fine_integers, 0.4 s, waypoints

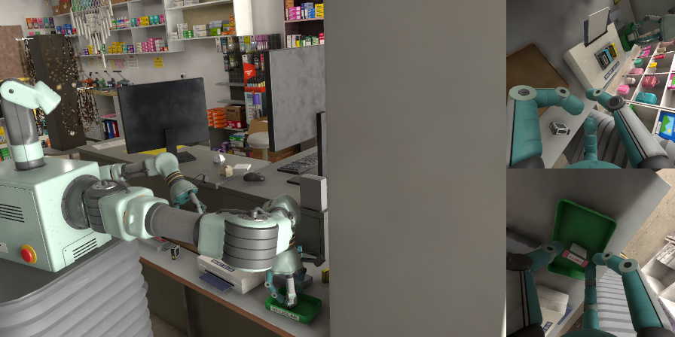R 280 -524 46, 0 0 -100, -95 32 0, 36, tips 0 -54 146, 12 6 146, -10 5 146. L 462 -147 130, -23 -67 -70, -23 -67 71, 10, tips 0 0 146, 16 -9 108, -17 -10 108. Base. Camera -584 -924 699, 84 45 -30, 46 -89 -7
27971,-52370,4590,-18310,25510,23,3614,0,-5398,14613,1165,570,14595,-985,546,14606,46216,-14713,12988,23272,-3832,-1624,964,0,-17,14649,1618,-936,10831,-1701,-974,10812,0,0,0

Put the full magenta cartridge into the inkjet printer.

31017,-53856,8361,-18279,25557,64,4608,0,-3876,14701,2284,1306,14691,-2291,1291,14727,46177,-14689,12988,23325,-3863,-1524,977,0,33,14689,1604,-935,10839,-1637,-937,10890,2,-51,4
